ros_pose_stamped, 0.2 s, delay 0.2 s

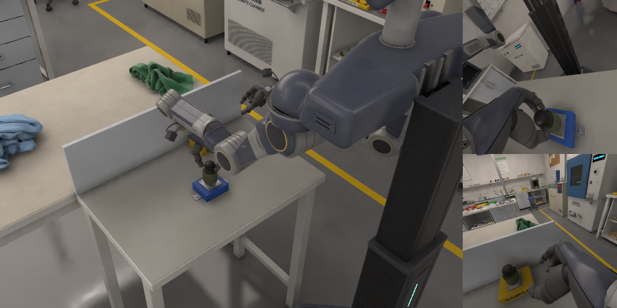R 605 -105 173, 42 58 -70, 81 -59 0, 29, tips 15 16 124, 15 77 125, 7 44 74, -10 40 66, -22 39 59. L 497 128 108, 0 0 -100, 77 63 0, 35, tips 14 -21 124, 24 -71 125, 6 -71 126, -10 -42 56, -22 -42 51. Base. Camera -431 804 1119, 59 -49 -64, -64 -77 0
right_pose: {position: {x: 0.6049, y: -0.1050, z: 0.1732}, orientation: {x: -0.820, y: -0.418, z: -0.347, w: 0.178}}
right_gripper: {position: 0.0289}
right_thumb: {thumb_x: 0.0147, thumb_y: 0.0163, thumb_z: 0.1244}
right_index: {index_x: 0.0147, index_y: 0.0768, index_z: 0.1253}
right_middle: {middle_x: 0.0067, middle_y: 0.0436, middle_z: 0.0737}
right_ring: {ring_x: -0.0098, ring_y: 0.0403, ring_z: 0.0659}
right_little: {little_x: -0.0216, little_y: 0.0395, little_z: 0.0591}
left_pose: {position: {x: 0.4972, y: 0.1281, z: 0.1079}, orientation: {x: 0.428, y: 0.904, z: 0.001, w: 0.000}}
left_gripper: {position: 0.0351}
left_thumb: {thumb_x: 0.0142, thumb_y: -0.0211, thumb_z: 0.1242}
left_index: {index_x: 0.0242, index_y: -0.0712, index_z: 0.1254}
left_middle: {middle_x: 0.0056, middle_y: -0.0711, middle_z: 0.1256}
left_ring: {ring_x: -0.0104, ring_y: -0.0425, ring_z: 0.0562}
left_little: {little_x: -0.0220, little_y: -0.0417, little_z: 0.0512}
base: {forward: 0.0000, left: 0.0000, turn_left: 0.000}

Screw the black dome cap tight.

right_pose: {position: {x: 0.6046, y: -0.1047, z: 0.1735}, orientation: {x: -0.820, y: -0.418, z: -0.347, w: 0.177}}
right_gripper: {position: 0.0291}
right_thumb: {thumb_x: 0.0146, thumb_y: 0.0161, thumb_z: 0.1244}
right_index: {index_x: 0.0146, index_y: 0.0770, index_z: 0.1253}
right_middle: {middle_x: 0.0067, middle_y: 0.0436, middle_z: 0.0738}
right_ring: {ring_x: -0.0098, ring_y: 0.0405, ring_z: 0.0659}
right_little: {little_x: -0.0215, little_y: 0.0395, little_z: 0.0591}
left_pose: {position: {x: 0.4965, y: 0.1279, z: 0.1084}, orientation: {x: 0.053, y: 0.999, z: -0.001, w: 0.003}}
left_gripper: {position: 0.0403}
left_thumb: {thumb_x: 0.0152, thumb_y: -0.0191, thumb_z: 0.1242}
left_index: {index_x: 0.0242, index_y: -0.0747, index_z: 0.1254}
left_middle: {middle_x: 0.0066, middle_y: -0.0751, middle_z: 0.1256}
left_ring: {ring_x: -0.0103, ring_y: -0.0405, ring_z: 0.0637}
left_little: {little_x: -0.0221, little_y: -0.0400, little_z: 0.0565}
base: {forward: 0.0000, left: 0.0001, turn_left: 0.000}
